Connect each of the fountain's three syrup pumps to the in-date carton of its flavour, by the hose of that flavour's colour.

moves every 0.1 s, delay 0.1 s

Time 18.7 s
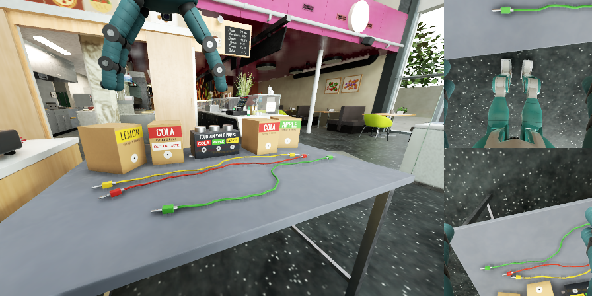C516 R599476309500600499402500481126t500425646i512574647m488574647e635444248 L482493310500600500598500519126t500575645i512426647m488426647e414450284 E489516

hold
E507510
E522531
E537554
E544563
E535550
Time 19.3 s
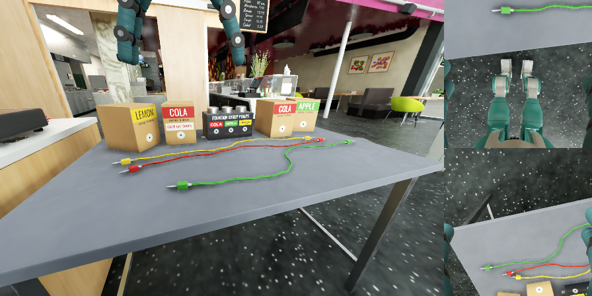C526 R609472297500600499400500494126t500425646i512574647m488574647e636440232 L493489312500600500600500506126t500575645i512426647m488426647e422446295 E496526

hold
hold
hold
hold
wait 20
R497496515510499509500t500501500i500499500m500499500 L506516506493492494500t500498500i500502500m500502500
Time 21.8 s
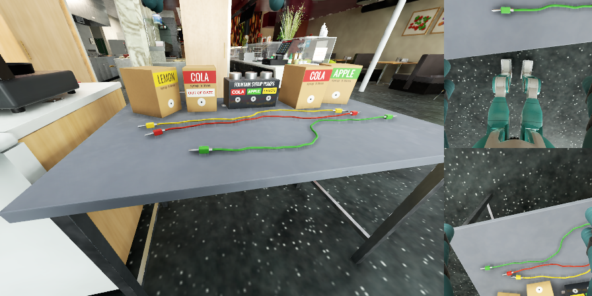C532 R614470289500600499400500501126t500425646i512574647m488574647e636437223 L499487312500600500600500499126t500575645i512426647m488426647e427443301 E500532

R494491532521498519500t500510500i500490500m500490500e504508489 L513533513485483488500t500490500i500510500m500510500
R491483542528498524500t500512500i500488500m500488500e506515487 L517543516480477485500t500488500i500512500m500512500
R489473546532498526500t500511499i500489499m500489499e505513486 L520543516479475483500t500489500i500511500m500511500
R490462545534499527500t500508499i500490499m500490499 L521541515478473483500t500492500i500511500m500511500
R493454542535501527500t500506500i500489500m500489500 L520535513478473483500t500494500i500511500m500511500
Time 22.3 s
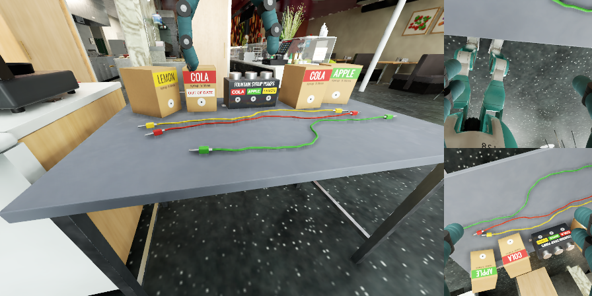C532 R609462307468588536405469492108t500437646i512562647m488562647e638442218 L506503318525594477593484532108t500563646i512438647m488438647e425460302 E500532

R499445539535504527500t500506500i500488500m500488500 L520529513479472482500t500495500i500511500m500511500
R506441535534507527500t500506500i500488499m500488499 L521523514479472482500t500494500i500511500m500511500
R515440531532510526500t500507500i500488495m500488495 L520515516479472483500t500493500i500511496m500511496
R525440527530513526500t500508500i500488490m500488490 L519510517478472483500t500492500i500511492m500511492
R536445522526517526500t500508500i500487486m500487486e502508497 L518504519478472483500t500492499i500513485m500513485
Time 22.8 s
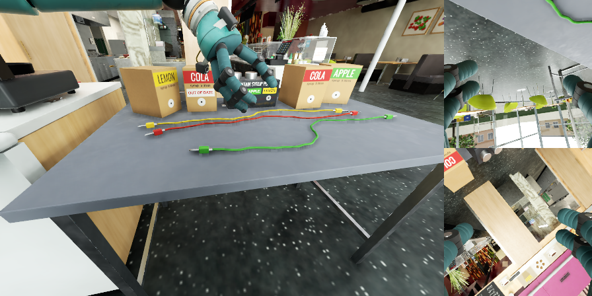C532 R610431329445527579427439470081t500446646i512544645m488544645e640447214 L519517325567567467556484581082t500554646i512455646m488455646e421482299 E500532

R546452518523520527500t500509497i500489489m500489489e502509500 L516499521478473484500t500491496i500512487m500512487
R557462515519523527500t500509492i500490493m500490493e502510501 L514494523478473484500t500491493i500509491m500509491
R564474512514525527500t500510489i500495497m500495497 L511493526477473484500t500491490i500503497m500503497
R567488508508526526500t500512487i500495499m500495499 L508489528476473484500t500487487i500502499m500502499
R569503504503527525500t500511491 L505490529475474485500t500489490i500501500m500501500
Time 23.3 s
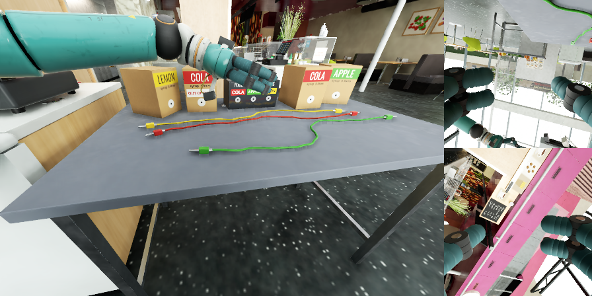C532 R641406339486471595450419468047t500463637i512527630m488527630e640451214 L528515339596528492502519598050t500538638i512471631m488471631e419500291 E500532

R567517500499527524500t500508495e497483495 L503489529474475486500t500492499i500505499m500505499
R563528498494526524500t500506498e496481497 L501491528473475487500t500506505i500501500m500501500
R557540495490524523500t500496503i500498499m500498499e497486499 L499494527472476488500t500503500
R547546493488521520500t500503500i500499500m500499500e499496502 L497496525473478489500t500500496
R527531495491512513500 L498498515483487493500t500496495
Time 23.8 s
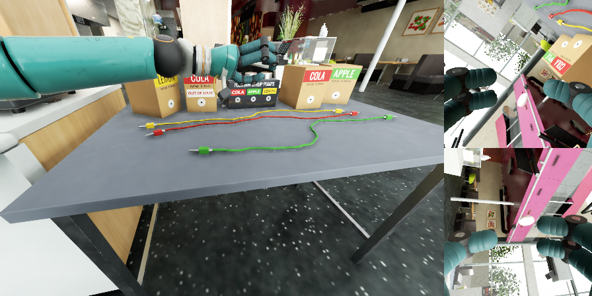C532 R674418338538482591477403490035t500472630i512524630m488524630e639445212 L529510354596511526473563573043t500534634i512473630m488473630e418502290 E500532

R509512499496504505500 L499499506494495497500t500499499i500501500m500501500
R500501500 Lt500491496i500507498m500507498
Lt500499499i500499500m500499500
hold
Lt500503501e499495503
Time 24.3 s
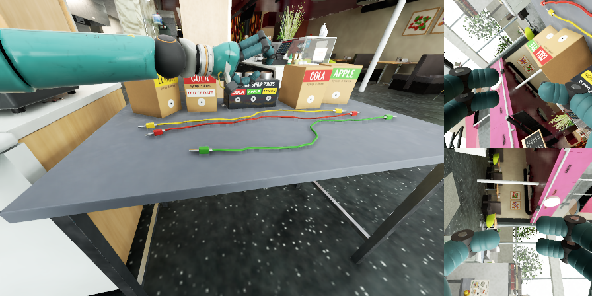C532 R682426336549494587487401500032t500475630i512524630m488524630e639444213 L529509358593509536470575559033t500526628i512476629m488476629e417500291 E500532

Lt500501501e497490505
Le498488505
L501499500e499489504
Le499490504
Le498491504
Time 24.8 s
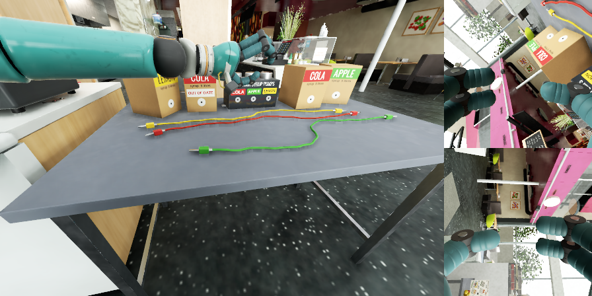C532 R682426336549493587487401500032t500475630i512524630m488524630e639444213 L529509358593509536470574560040t500529629i512472630m488472630e416495293 E500532

Le499491503
Le499491503
Le499492503
L500500500e499493503
Le500492503
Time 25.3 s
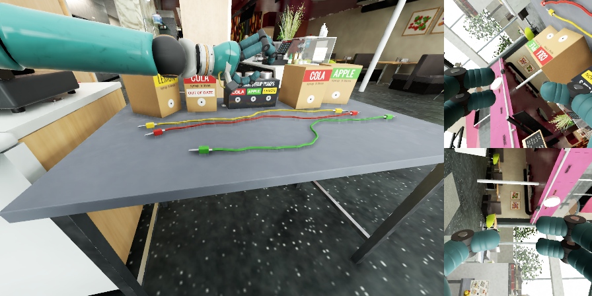C532 R681426336549494587487401500032t500475630i512524630m488524630e639444213 L529509358593510536470575559040t500529629i512472630m488472630e415490294 E500532

R502503499499501501500 L500500501499499499500e500492502
R513524493493507508500e501503500 L499502507488492496500
R525548487485513515500e501505501 L498505514475485493500
R525561481480514519500 L499509513468482493500
R520565477478513520500 L500513508465482494500
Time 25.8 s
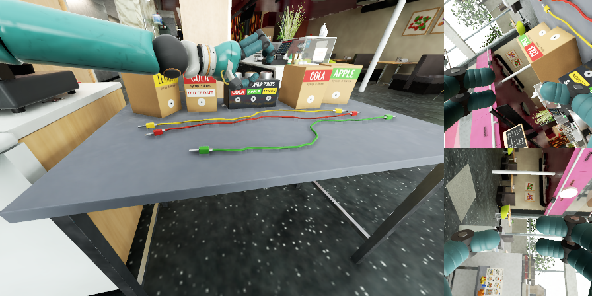C532 R687436333558509581499401511032t500475630i512524630m488524630e639445213 L528510362589512544468585541040t500529629i512472630m488472630e416489295 E500532

R512564472477511519500e501502502 L501517501465483496500
R506564468476510519500 L503521493464484499500
R499561465475508519500 L506523485464485503500
R494560461474506520500 L506526477464487506500
R489556457474504521500 L505526469465488509500
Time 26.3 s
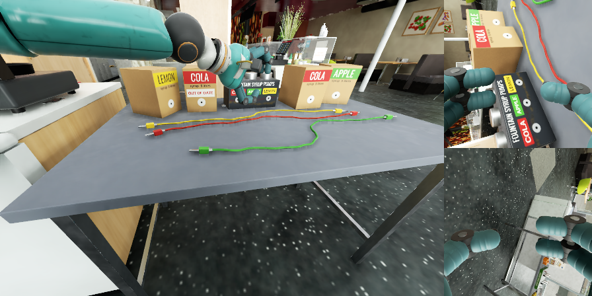C532 R693472316559560553538421547032t500475630i512524630m488524630e640446213 L529521360573543553469590469040t500529629i512472630m488472630e420487297 E500532

R485552454474502521500 L503525463465488513500
R482549452474501521500 L498523459466489517500e524480510
R480547450475500521500 L493520458469489521500
R479550453477499520500e501505501 L487514462473488526500
R481554458480498518500e501508502 L481508467477488530500
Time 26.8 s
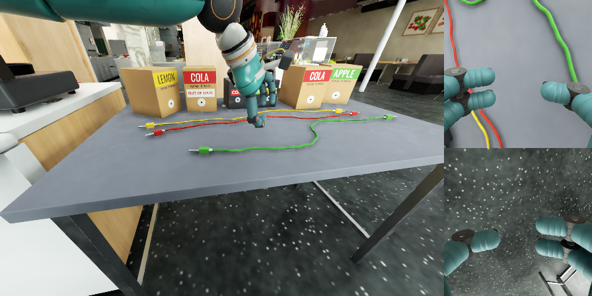C532 R682504287526596509563476574031t500475630i512524630m488524630e640448212 L527536338540589523465538414040t500529629i512472630m488472630e435477302 E500532

R487556471486499513500 L478500477483488530500
R493556484493500507500 L477495487488488528500
R497544494497500503500 L481492495493490522500
R499528498 L487493500497494514500
R500514500 L493496501500497507500
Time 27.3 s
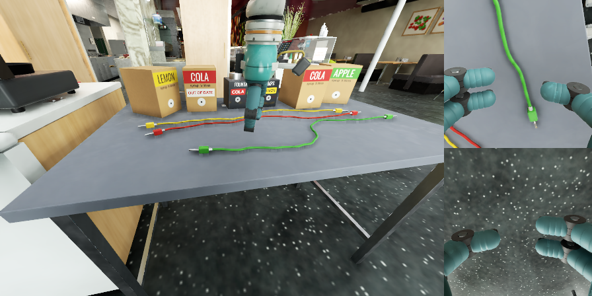C532 R677530276510599492564500577031t500475630i512524630m488524630e640448216 L515535328494600503475502403040t500529629i512472630m488472630e448469303 E500532

L497499500500499503500
L500500500
hold
hold
B503499507
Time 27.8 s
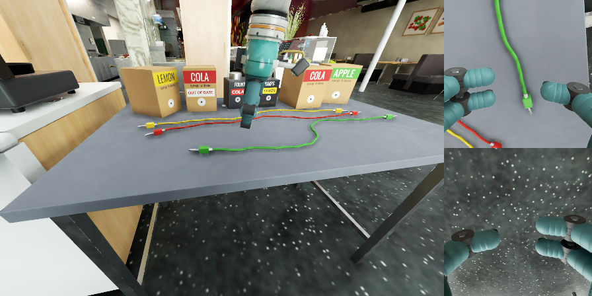C532 R677533276510599492564500577031t500475630i512524630m488524630e640448218 L514534328487599503477500403040t500529629i512472630m488472630e451467303 E500532

B510497519
B518494534
B525492548
B531491559
B535490566
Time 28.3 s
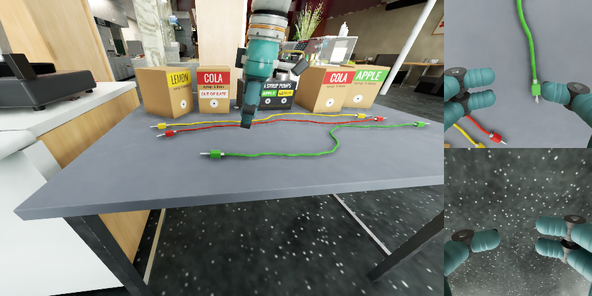C532 R677534276510599492564500577031t500475630i512524630m488524630e640448223 L514533329487599503477500403040t500529629i512472630m488472630e449468304 E500532

B537489571
B538490572
B537490569
B534490565
B529492557
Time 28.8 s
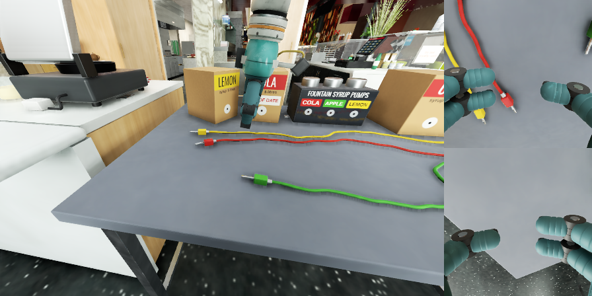C532 R677533276510599491564500577031t500475630i512524630m488524630e640448223 L514534328488599503477500403040t500529629i512472630m488472630e449467303 E500532

B524493546
B517495532
B509497518
hold
hold
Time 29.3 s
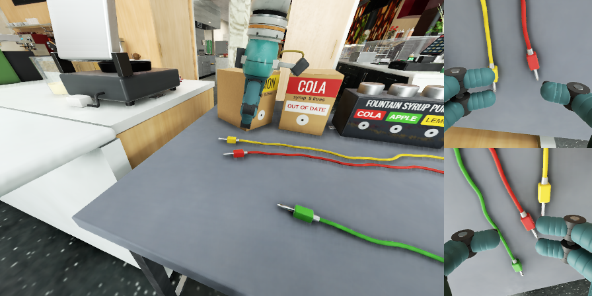C532 R677534276510599491564500577031t500475630i512524630m488524630e640448218 L514534328488599502477499403040t500529629i512472630m488472630e451467302 E500532

hold
hold
hold
hold
hold
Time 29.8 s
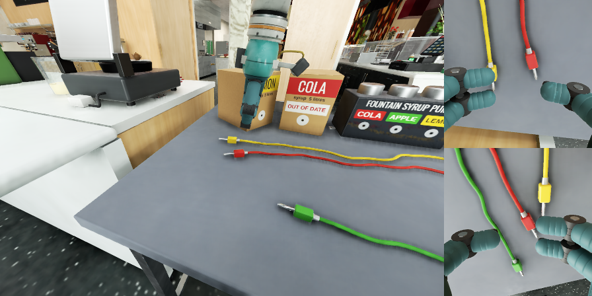C532 R677533276510599492564500577031t500475630i512524630m488524630e640448218 L514534328488599503477500403040t500529629i512472630m488472630e451467303 E500532

R499499507 L498499506
R499500516 L497501513
R498508523501499500500 L496509518501499500500
R498516523 L496517519
R499516517500499500500 L497517514500499500500
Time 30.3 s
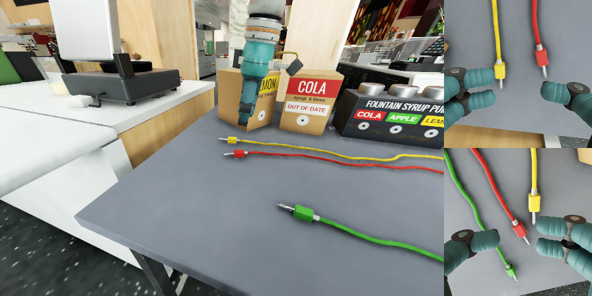C532 R676536283510599493564499577031t500475630i512524630m488524630e637444231 L512536334487599503478500402040t500529629i512472630m488472630e453470303 E500532

R500512509 L499511507
R500507503 L500505502
R500502500500500500500
hold
hold
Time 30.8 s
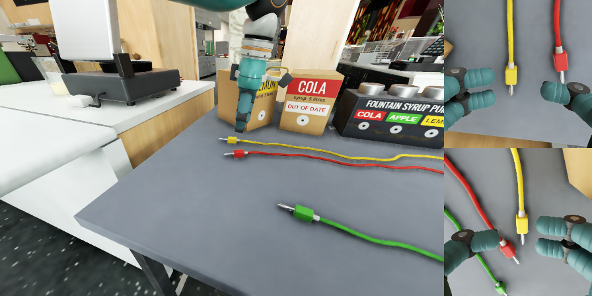C532 R676540286510599492563500578031t500475630i512524630m488524630e634443238 L512540337487599503479500402040t500529629i512472630m488472630e454471302 E500532

R503509499 L497511502500499500500t500496500i500504500m500504500
R507518498t500503500i500497500m500497500 L494521504500498500500t500494498i500503499m500503499
R508523498499501499500t500504498i500497499m500497499 L493525504500498500500t500497500i500503500m500503500
R507522498t500502500i500497500m500497500 L494523504t500497499i500502499m500502499
R504518498t500503500i500496500m500496500e493509517 L495519502t500492497i500507498m500507498
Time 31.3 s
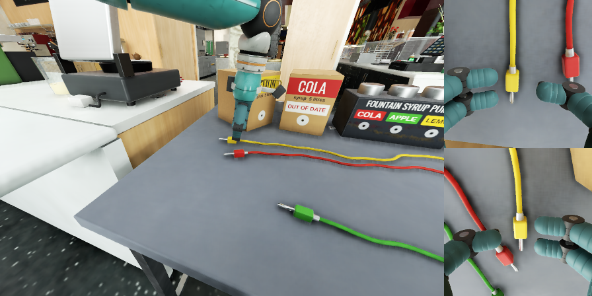C532 R679548286510599491563500577027t500478629i512521630m488521630e631447247 L510549338487599502481500402033t500525629i512475630m488475630e453477302 E500532

R503511498t500503501i500496501m500496501e492504516 L497512501t500498501i500504501m500504501
R501505500i500496501m500496501e494501510 L499507500t500499501i500504501m500504501
R501503500t500503500i500495500m500495500e497502506 Lt500500502i500503501m500503501
Rt500503500i500495500m500495500e498501504 L500501500t500498501i500504501m500504501
R500502499t500504500i500495500m500495500 L500501500500499500500t500497500i500504500m500504500
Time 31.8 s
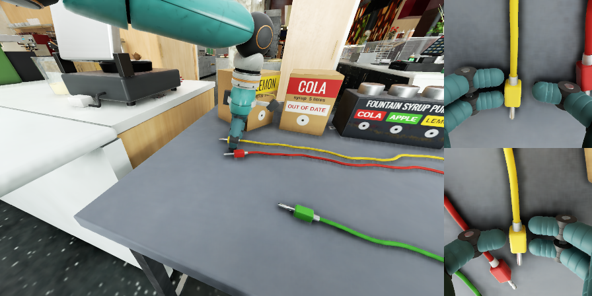C532 R680553285510599492563500577017t500481630i512516630m488516631e629448252 L508554339487599503481500402023t500521629i512481630m488481630e453479301 E500532

Rt500504500i500495500m500495500 Lt500496500i500505500m500505500
Rt500504500i500496501m500495500 Lt500496500i500504501m500505500
Rt500503497i500498499m500497498 Li500504500m500505500
Rt500511493i500492496m500491495 Lt500497500i500504500m500505500
Rt500518488i500486492m500485491 Lt500496500i500505500m500502500
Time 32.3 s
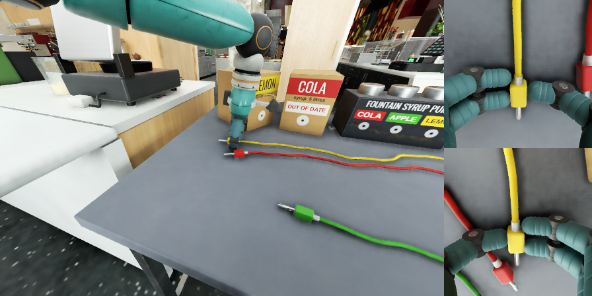C532 R680553285510599492563500577011t500484630i512511630m488512631e629448252 L508554339487599502482500402013t500516630i512486630m488487631e453479301 E500532

Rt500519487i500484491m500484490 Lt500501500m500499500
Rt500519487 Lt500497498i500501499m500503498
Rm500484490 Lt500489493i500508496m500510495
Rt500519487 Lt500482488i500513492m500516491
Lt500481487i500515491m500517490
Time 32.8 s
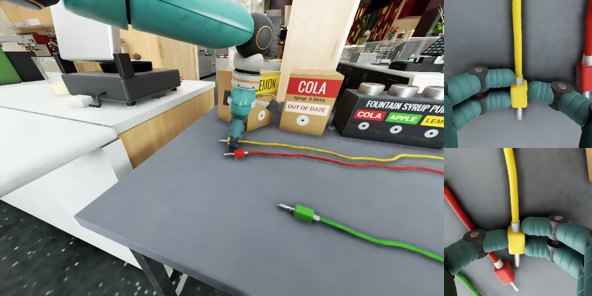C532 R680553285510599492563500577009t500485629i512511630m488511630e629448252 L508554339487599502482500402009t500515629i512490630m488488630e453479301 E500532

R500498499 L501498499501501500500
R499484495502497502500 L501487496504503500500t500481487
R497472491503494504500e517481460 L502476493507506500500i500514492e487482505
R489475489503487505500e522490444 L507475494510509500500m500518490e492480504
R482486490502481504500 L514481498512512500500
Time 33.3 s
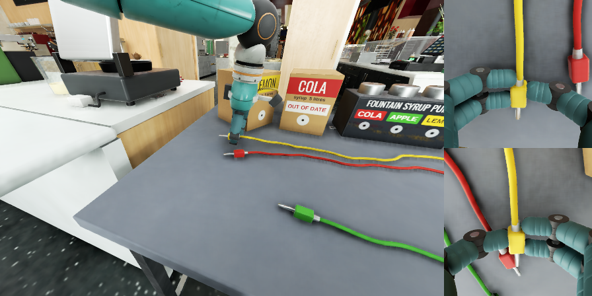C532 R679545283507600495558500581009t500485629i512511630m488511630e635443237 L509547337488599511475508403007t500514629i512491629m488488630e449473303 E500532

R476490497501476502500 L518482499514512501500
R469488508500472500500 L518480496518508501500
R463487514500470498500 L519482492522505501500
R457491515500469498500 L520489489524504501500
R455495517500469499500 L520497487522506501500
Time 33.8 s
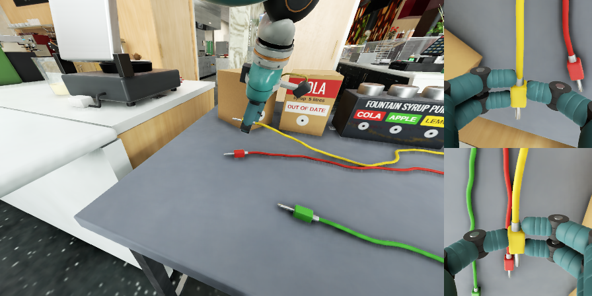C532 R664539284507600499518500598009t500485629i512511630m488511630e640450219 L518538336490591541461534415007t500514630i512491630m488488631e452468303 E500532

R459498520500469500500 L517506489518513501500e511500498
R464499525500469501500 L513511491514519500500e501501500
R470499528500469501500 L508513493510522499500e490502502
R473499529500469501500 L505513495507524499500e482502503
R472499529501470501500 L502509497505525498500e475499503
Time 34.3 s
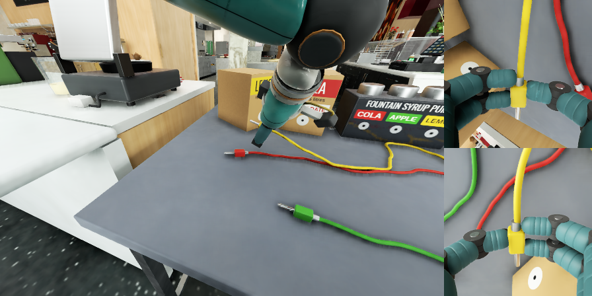C532 R644537296507600503460500592009t500485629i512511630m488511630e638445228 L527540331507573568442558443007t500514630i512491630m488488631e455467303 E500532

R470499528502470500500 L498503497502524496500
R470501529502469499500 L493495499499523494500
R471504529502470499500e482491533 L492493500495520492500
R477510524502473499500e485498528 L497498501489511491500
R485514517501477499500e489503521 L503504501486503493500
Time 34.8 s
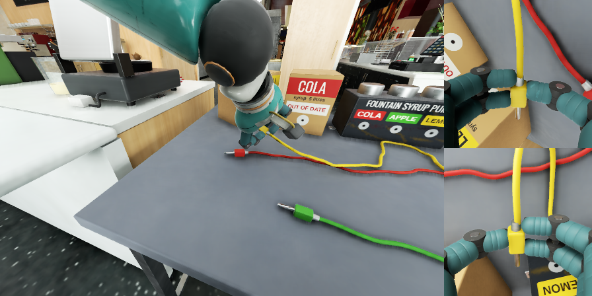C532 R628538313504600508416499555009t500485629i512511630m488511630e629437246 L526540330542570558429565472007t500514630i512491630m488488631e436465304 E500532

R494512511501484499500 L505507501489498496500
R498508507501490499500 L503506502493497499500
R500504503 L501504501
L500501501499499500500
hold
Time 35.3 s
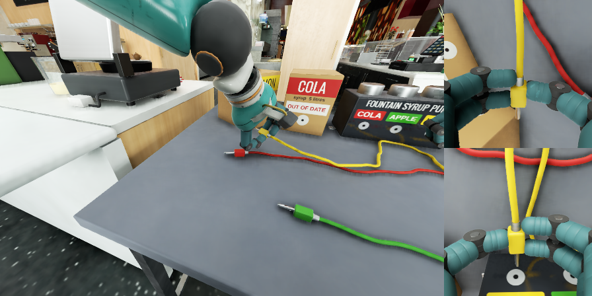C532 R623544318503599510405500530009t500485629i512511630m488511630e625439254 L527543330546576546434564461007t500514630i512491630m488488631e434464303 E500532

hold
R503500503499500501500
R505499507498500501500
R504500508
R502500507
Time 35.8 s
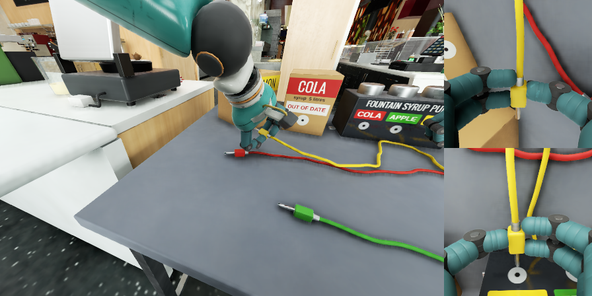C532 R624544320502600509405500530009t500485629i512511630m488511630e624439255 L527543330546576546434564461007t500514630i512491630m488488631e434465304 E500532

R502500506
R503499506
R503500506
R502500506
R502500507
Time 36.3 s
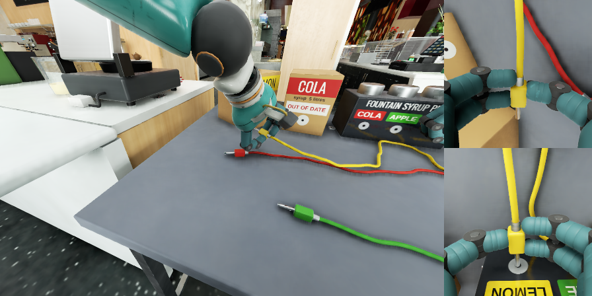C532 R626544323502600508405500530009t500485629i512511630m488511630e623440258 L527543330546576546434564461007t500514630i512491630m488488631e434465303 E500532

R502500507
hold
hold
hold
hold
hold
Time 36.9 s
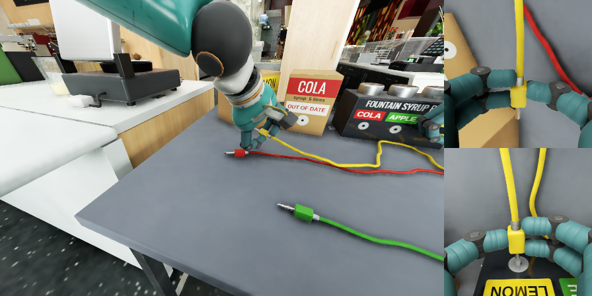C532 R626544324502600508405500531009t500485629i512511630m488511630e622441259 L527543330546576546434564461007t500514630i512491630m488488631e434465304 E500532

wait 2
R499499499
R498500493500501500500
R498502492499502501500
R499502497499503501500
R499501501
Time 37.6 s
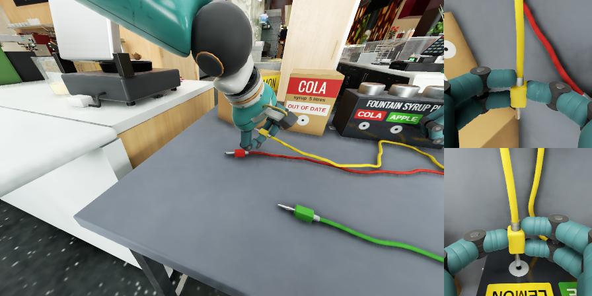C532 R626544322502600508405499532009t500485629i512511630m488511630e623440258 L527543330546576546434564461007t500514630i512491630m488488631e434465303 E500532

R500501504499501500500
R501500504
R502500503
R502500504
R502500505
